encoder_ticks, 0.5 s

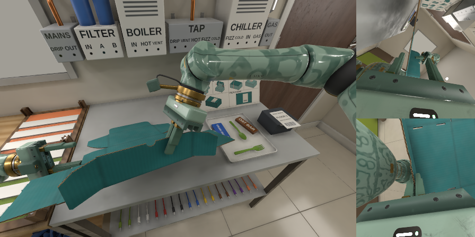R joints 111 38 -95 111 152 -82 -9, 385 -48 1023, -35 46 -82, 93 23 -28, 3. L joints 44 53 -42 77 -57 93 -10, 497 235 934, 0 -100 -2, 43 -2 90, 55. Torso joints 272. Base. Head -14 42. Camera 175 -20 1313, 72 -18 -67, -24 -97 0
3309,2477,970,3308,3782,1110,1946,3,2548,2649,1575,2926,1403,3104,1937,55,272,0,0,2048,1890,2527

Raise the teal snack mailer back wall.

3308,2477,970,3308,3782,1110,1945,0,2547,2561,1549,2946,1386,2991,1992,55,272,0,0,2048,1890,2527
